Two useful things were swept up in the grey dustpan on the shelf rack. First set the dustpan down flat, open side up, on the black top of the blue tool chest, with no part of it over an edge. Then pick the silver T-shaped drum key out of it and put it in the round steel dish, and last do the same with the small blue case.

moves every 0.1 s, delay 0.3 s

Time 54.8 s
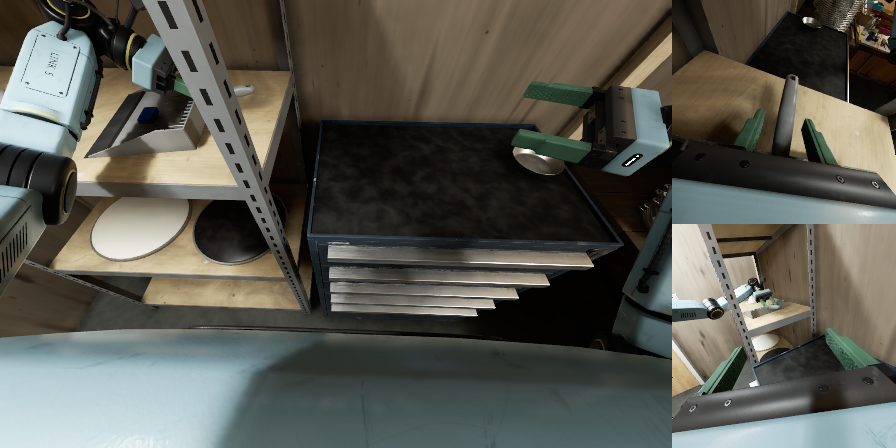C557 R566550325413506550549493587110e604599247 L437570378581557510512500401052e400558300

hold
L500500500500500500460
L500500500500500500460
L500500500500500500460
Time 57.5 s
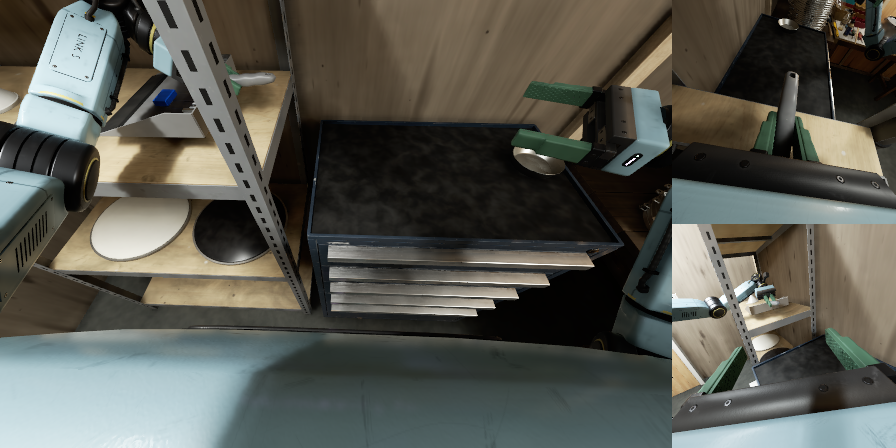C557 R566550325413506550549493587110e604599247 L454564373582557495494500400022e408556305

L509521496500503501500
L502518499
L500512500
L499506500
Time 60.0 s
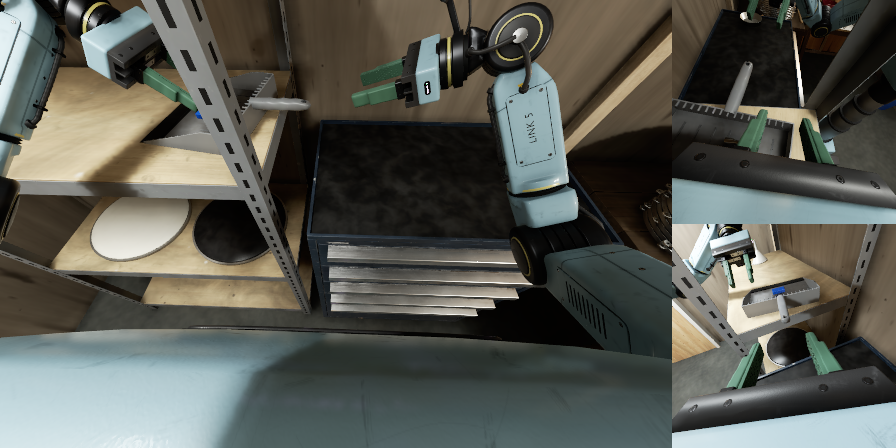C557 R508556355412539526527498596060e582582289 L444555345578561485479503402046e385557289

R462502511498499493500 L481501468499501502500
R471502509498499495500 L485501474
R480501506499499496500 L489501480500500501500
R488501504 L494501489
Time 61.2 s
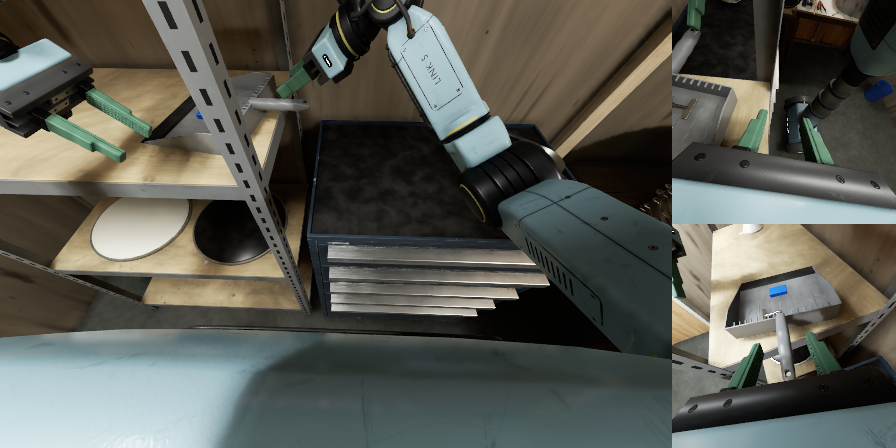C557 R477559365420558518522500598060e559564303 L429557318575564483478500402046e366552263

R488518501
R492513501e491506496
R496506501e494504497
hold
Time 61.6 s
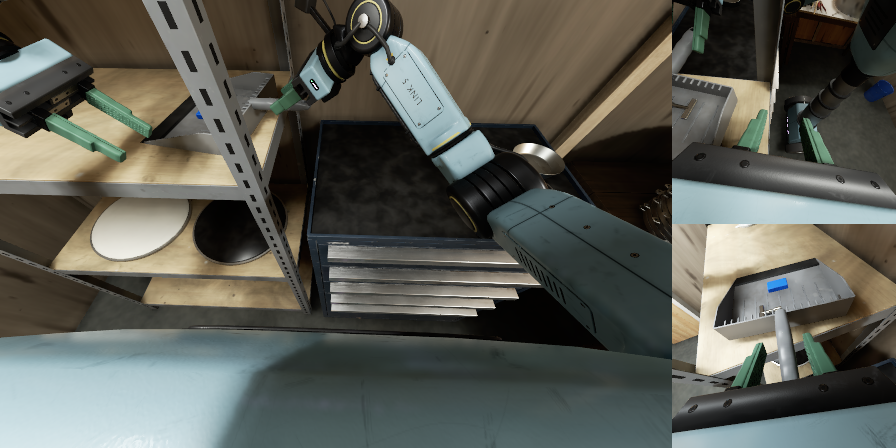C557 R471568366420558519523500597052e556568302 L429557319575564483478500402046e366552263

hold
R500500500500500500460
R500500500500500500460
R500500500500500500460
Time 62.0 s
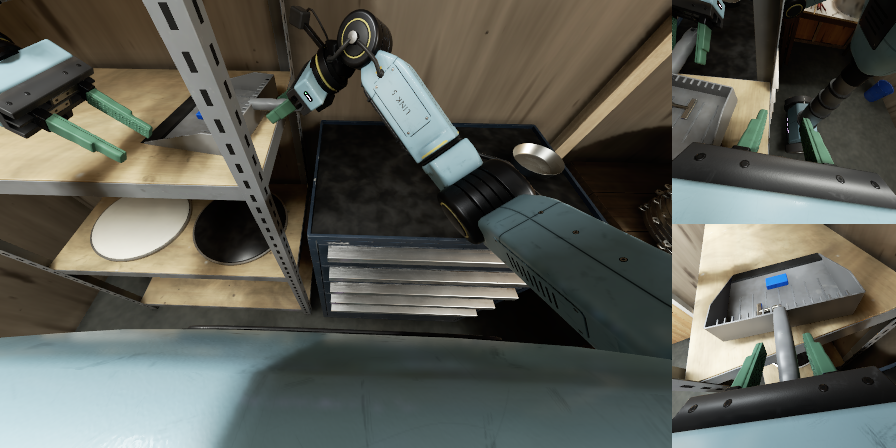C557 R469572366420558519523500597052e553570301 L429557319575564483478500402046e366553263

R500500500500500500469
hold
hold
hold
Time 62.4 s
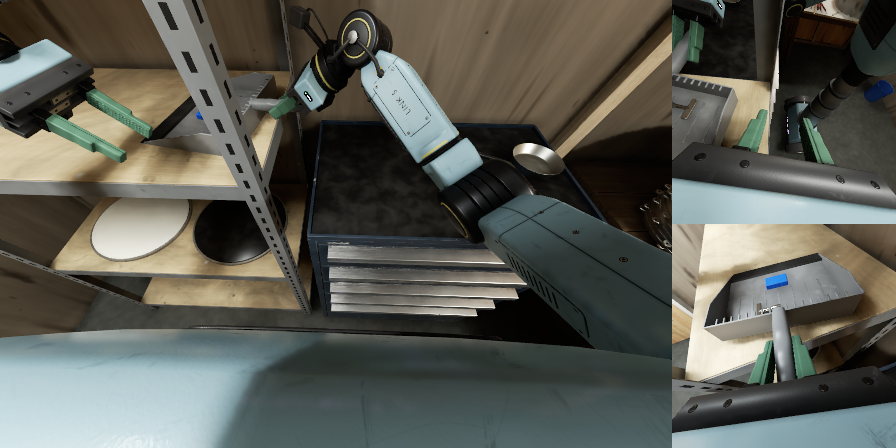C557 R469572366420558519523500597022e553570301 L429557319575564483478500402046e366553263

R500496500
R500492500
R500486500
R499482500
R499482500
R500484500
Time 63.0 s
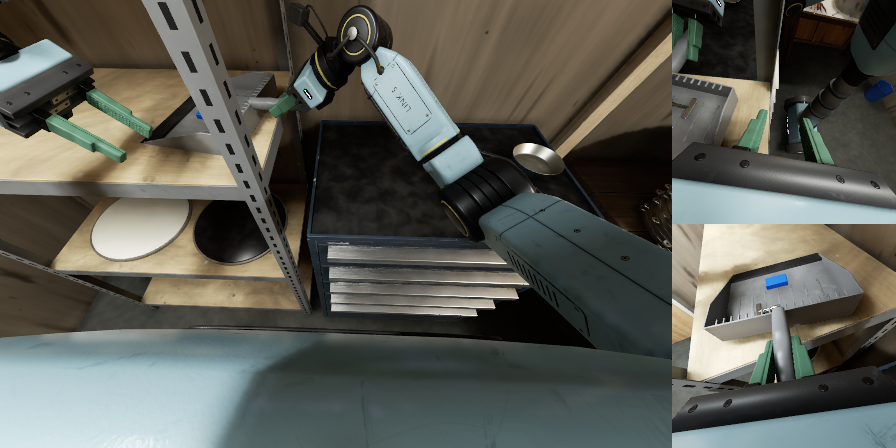C557 R469570366421559518523500597022e553568302 L429557318575564483478500402046e366552263

R500490500501501503500
hold
R500499500500500502500
hold
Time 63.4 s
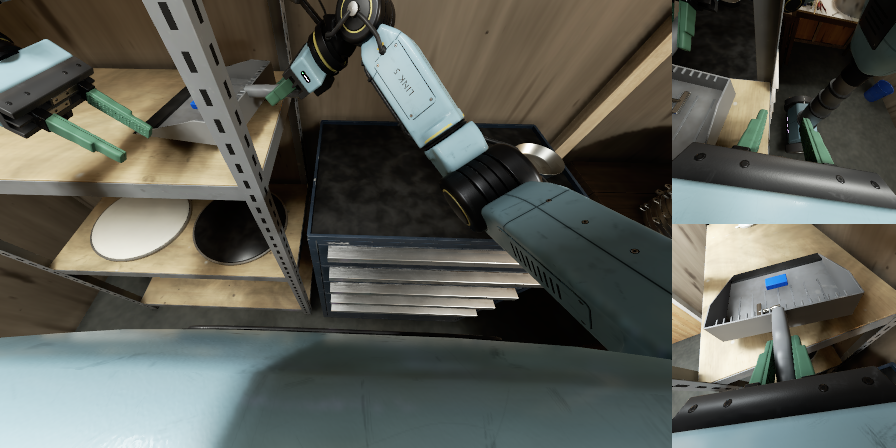C557 R469564366421559518523500597022e553565303 L429557319575564483478500402046e366552263

hold
R509499503
R519498507
R528498510500501502500
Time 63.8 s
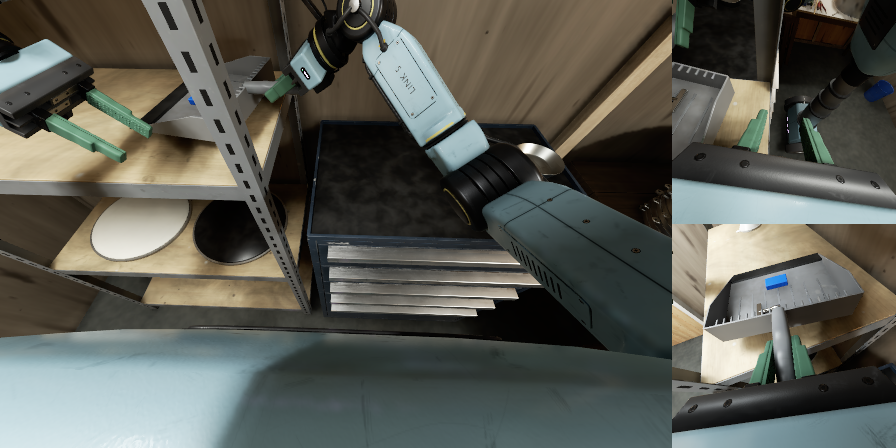C557 R469563366421558519523500597022e553565303 L429557318575564483478500402046e366552263

R533498509
R541498507
R546498504500499502500e526506497
R550499499500498502500e529508495
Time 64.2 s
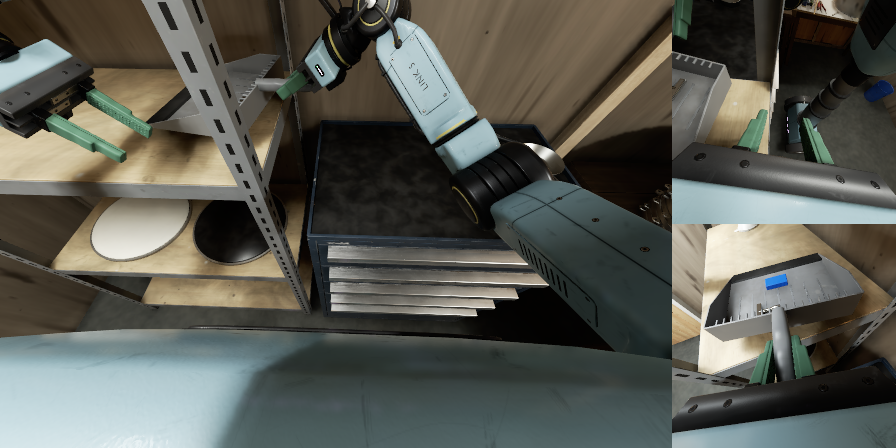C557 R478563369420558519523500597022e560565303 L429557318575564483478500402046e366552263

R552500496e531508494
R552500494501498501500e531507492
R551501492500498501500e531506490
R551503492500499501500e532506488
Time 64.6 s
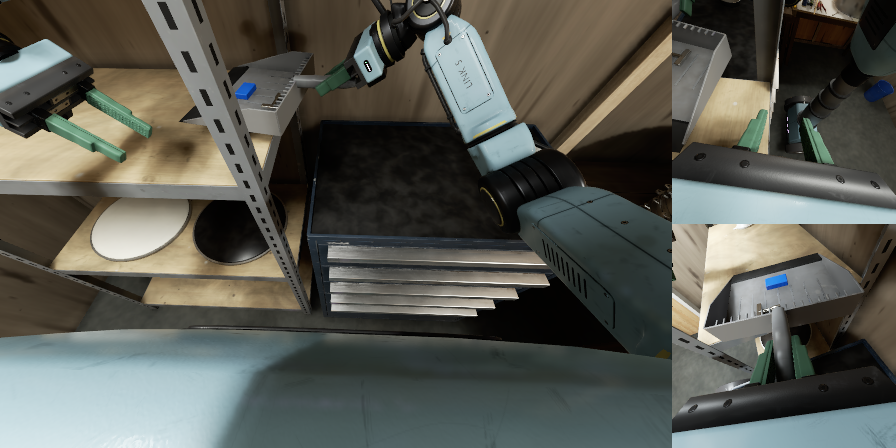C557 R496563370420557517522501598022e569567302 L429557318575564483478500402046e366552263

R551506492500499502500e530506488
R552508493e528506487
R551509494e526506485
R550511494e525505484
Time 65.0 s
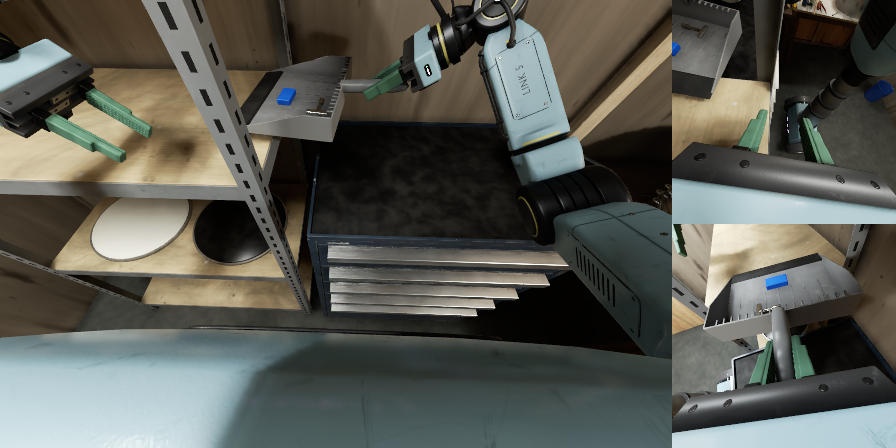C557 R522564366420558515519500598022e587570295 L429557319575564483478500402046e366553263

R550515494500501501500e524505483
R549518494500503501500e523506482
R548520494500504501500e521507481
R547522493500504501500e519507481
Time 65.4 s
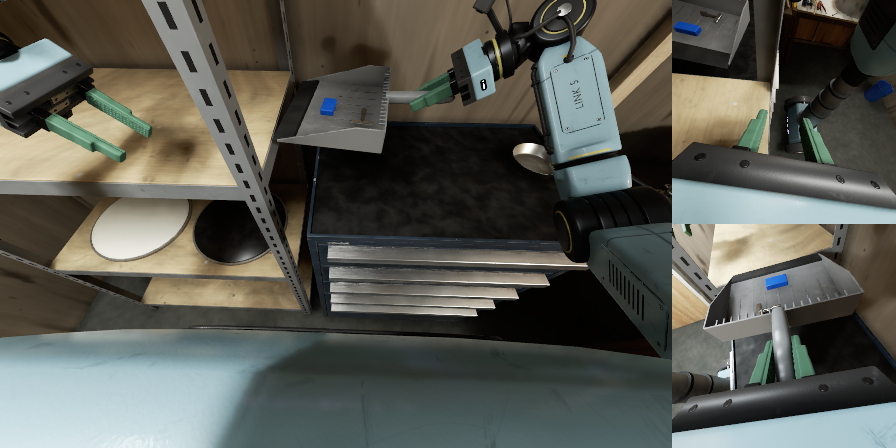C557 R542568363419557515518500598022e595572290 L429557319575564483478500402046e366552263

R546524493500504502500
R545526493500504502500
R544527493500505501500
R544526493500505501500
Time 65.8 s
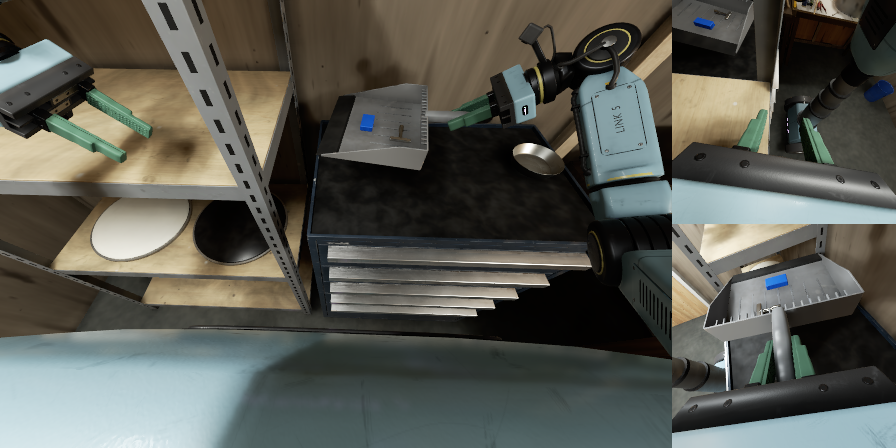C557 R563577360420557519523500597022e605575281 L429557319575564483478500402046e366553263

R545526492500505501500
R545524491500505501500
R543523491500505501500
R536522492500504501500
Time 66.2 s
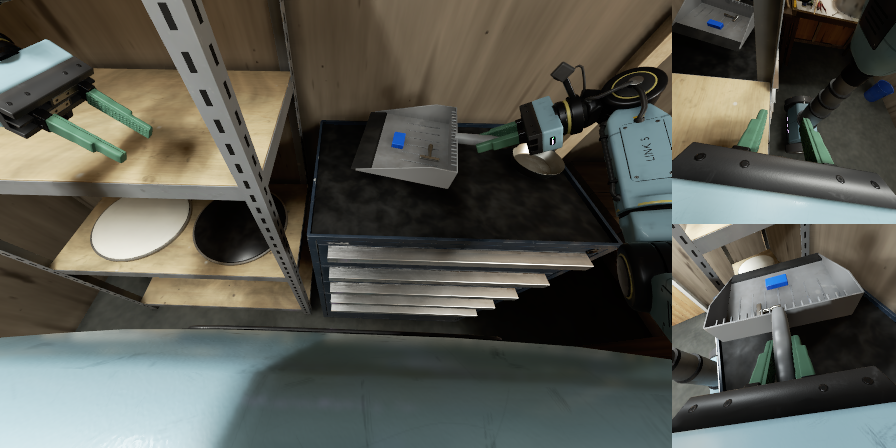C557 R583589357421557524529500596022e611576273 L429557319575564483478500402046e366553263

R528523493500503501500
R517523496
R506522498
R500518500
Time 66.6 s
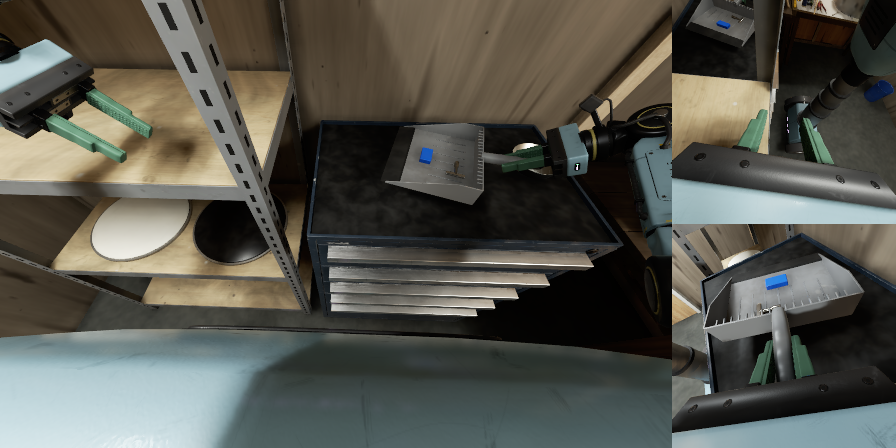C557 R602600353423557529536500593022e616575268 L429557319575564483478500402046e366553263

R500511500
R500505500
hold
hold
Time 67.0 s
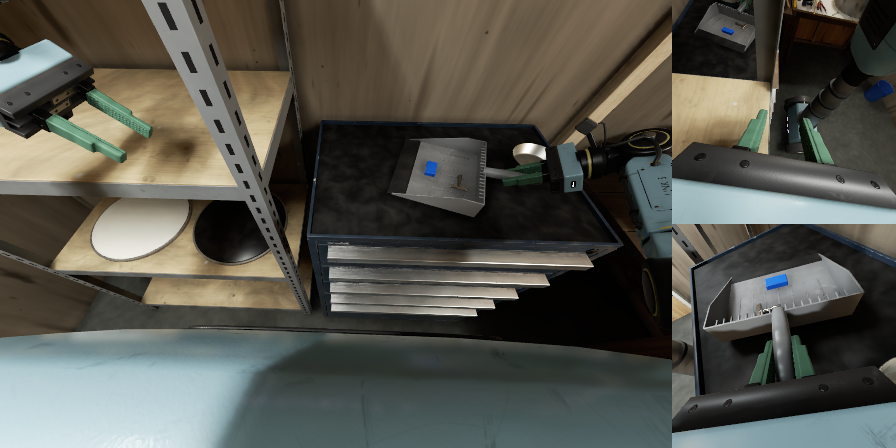C557 R606610352424557530538501593022e615576268 L429557318575564483478500402046e366552263

hold
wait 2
R499498499e499503499
Re499503499
hold
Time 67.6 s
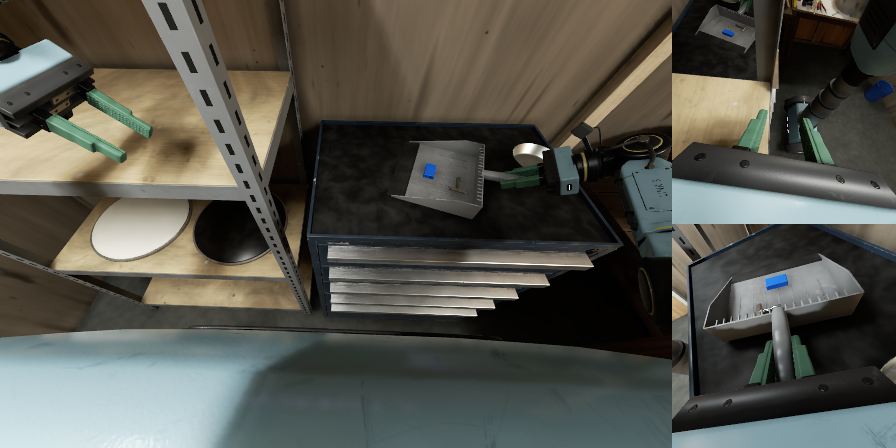C557 R606611352424557531538500593022e615576269 L429557319575564483478500402046e366553263

hold
R500501500
R500503500
hold
hold
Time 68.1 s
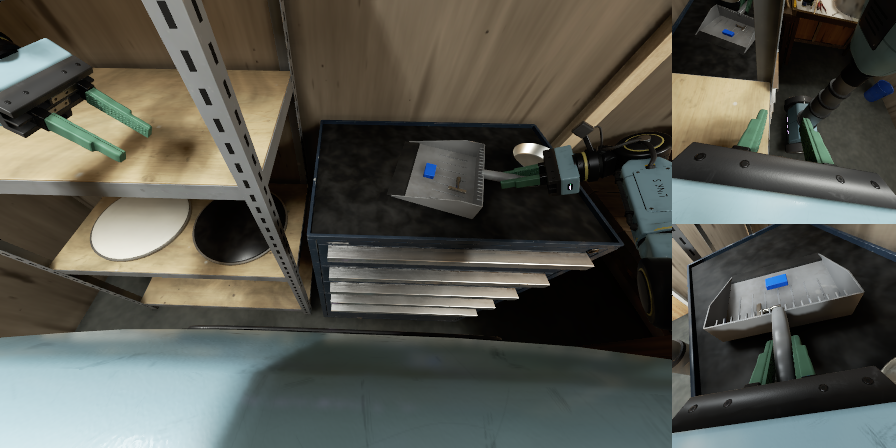C557 R606611352424557530538501593022e615577268 L429557318575564483478500402046e366552263

hold
R500500499499500500524
R500498499
R505490498499501500500
R509480497499502500500
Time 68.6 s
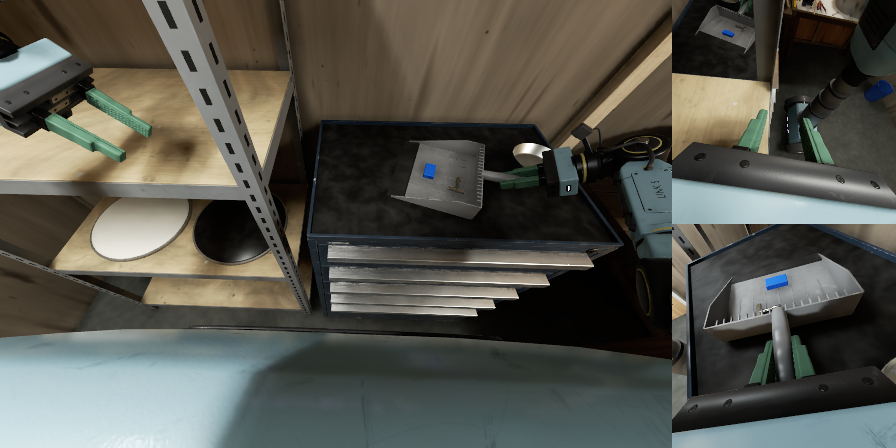C557 R606612352424557531538499593022e615577268 L429557319575564483478500402046e366552263

R505473499499506500500
R497470504498511500500
R489473508496515500500e504506486
R484477510496517501495
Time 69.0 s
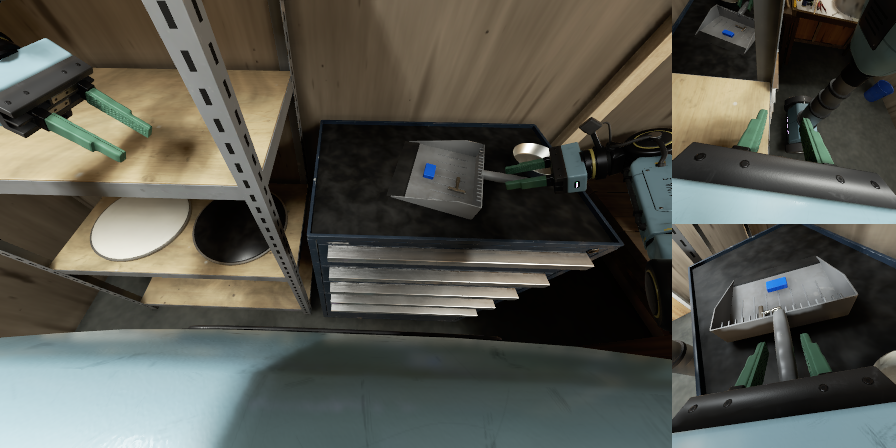C557 R608607351425558532539500592046e616576267 L429557318575564483478500402046e366552263

R481482510496518501500
R481485510496518500494
R481490508496518499500
R483495506496518499494
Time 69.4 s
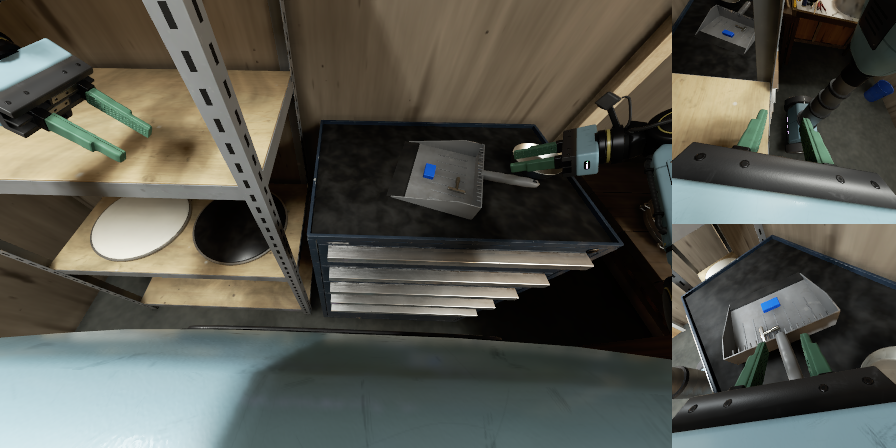C557 R603594354434560545560506580041e619578259 L429557319575564483478500402046e366552263

R484500503496518500500
R485504501496518499500e497509492
R485508499496519499500
R486509498496519499500
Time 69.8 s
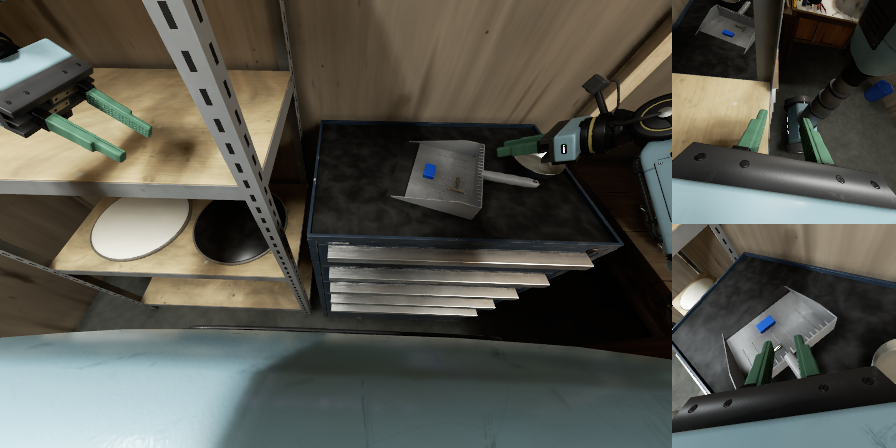C557 R596591357447564556577509563029e620580256 L429557319575564483478500402046e366552263

R487509497496518498500
R488509497496518498500
R490510497496518498500
R491510497496518497500
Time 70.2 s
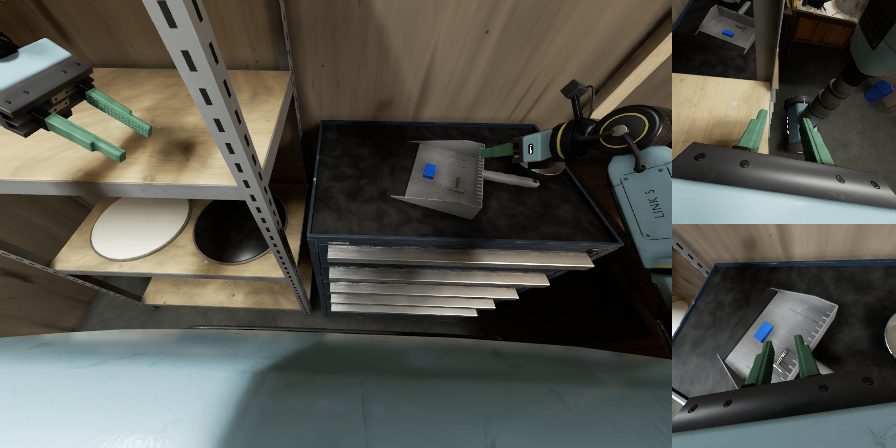C557 R589594357468569565593511535029e617584253 L429557319575564483478500402046e366552264

R492509497496518497500
R492509497496518497500
R493510496496518497500
R494510496496517497500
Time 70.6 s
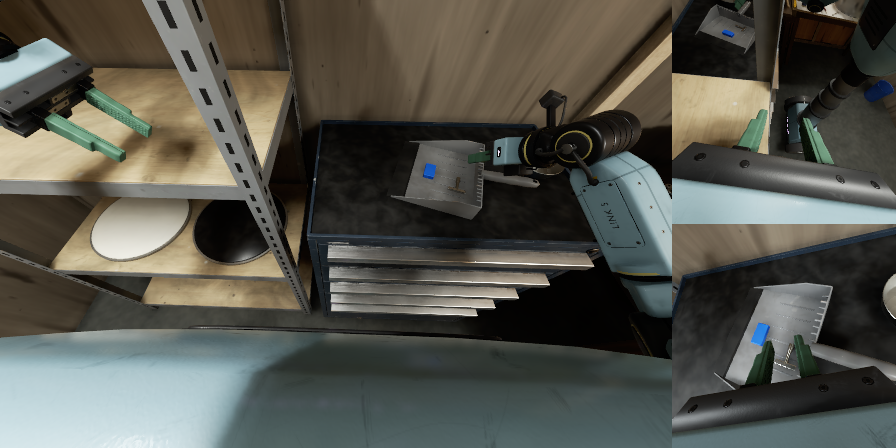C557 R585598356486574566599509511029e614587255 L429557319575564483478500402046e366552264

R494509497497515497500e487504511
R495507497497513497500e494498511
R497505497498511498500e498496510
R498504498498508499500e499496507
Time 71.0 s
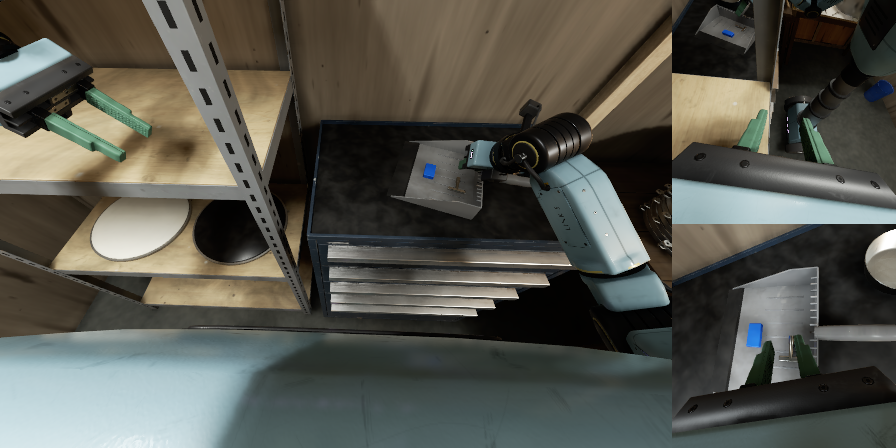C557 R581603354509578562598504481029e606592260 L429557319575564483478500402046e366552264

R499503499499504499500e501496505
hold
Re503497501
L500499500
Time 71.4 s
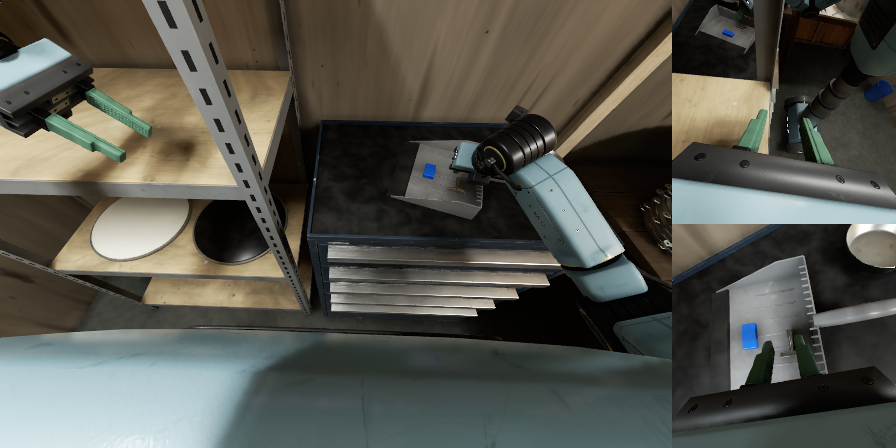C557 R580605353519580557594501467029e605591263 L429557318575564483478500402046e366552263

hold
R500501500499500500500
hold
hold
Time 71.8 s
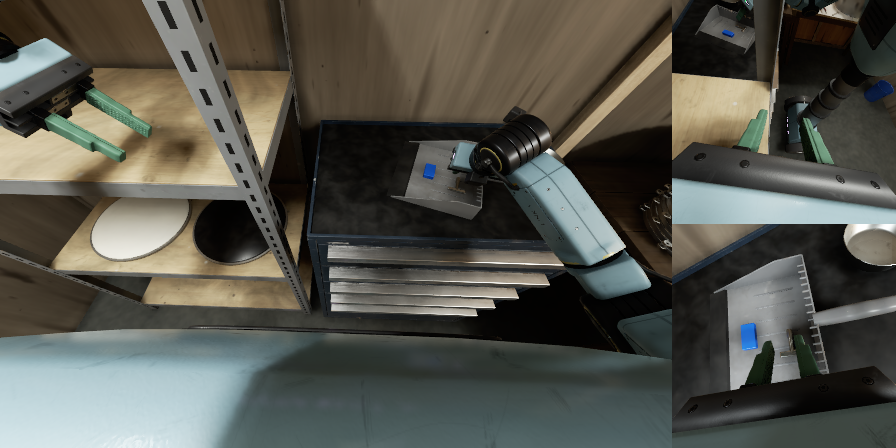C557 R580605353520580557594500466029e606589264 L429557319575564483478500402046e366552263

hold
hold
hold
R500501500
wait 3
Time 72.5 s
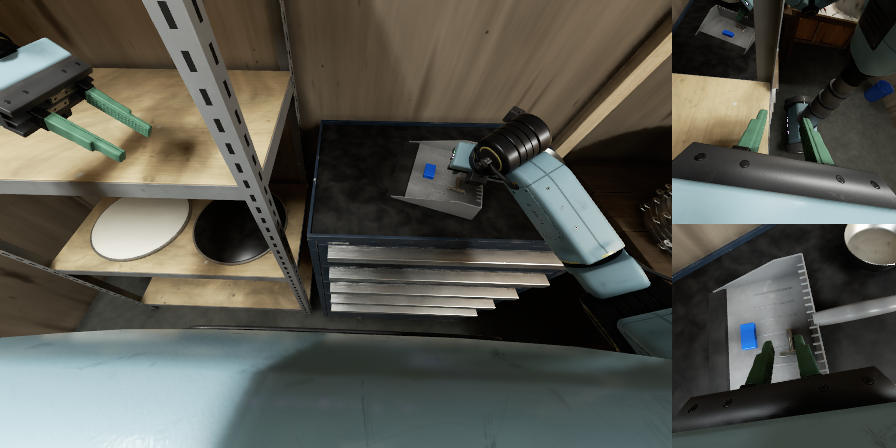C557 R580606353520580556594500466029e606589264 L429556319575564483478500402046e366552264

R502504501e503498499
R503509502e506496498
R504516504e507495498
R504520505e504498497
R504520505
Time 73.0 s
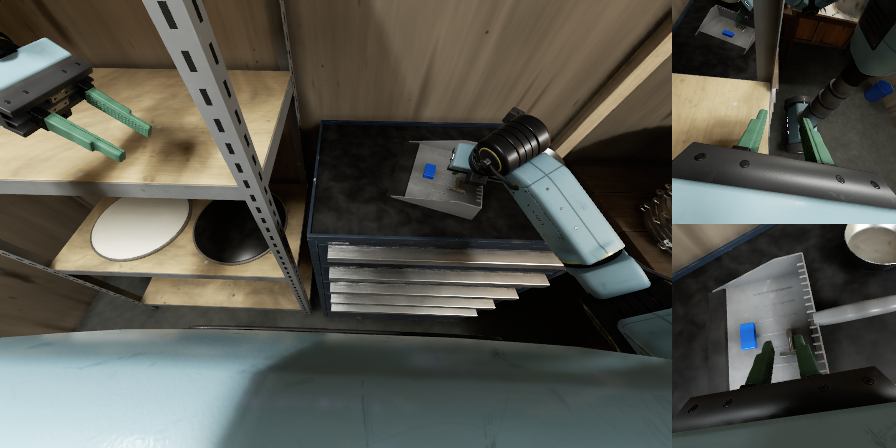C557 R580607353520580556594500466029e606589264 L429556319575564483478500402046e366552264

R503518504
R501513503
R500508502
hold
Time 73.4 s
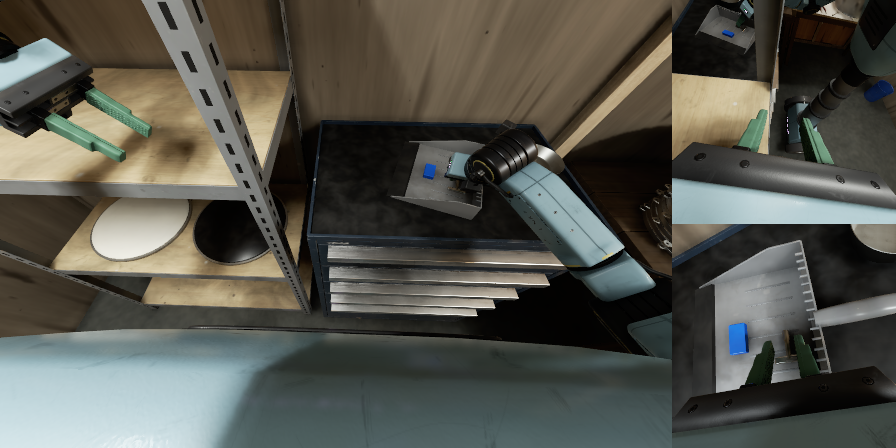C557 R582616356520580556594500466029e608589262 L429557319575564483478500402046e366552263

hold
hold
R501502500
R501504500
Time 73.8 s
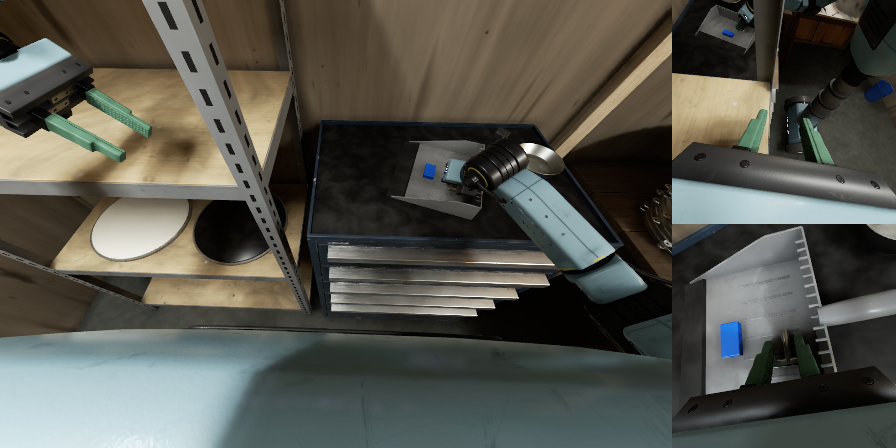C557 R582619356520580556594500466029e607590262 L429557319575564483478500402046e366552263

R500503500
hold
hold
R500501500
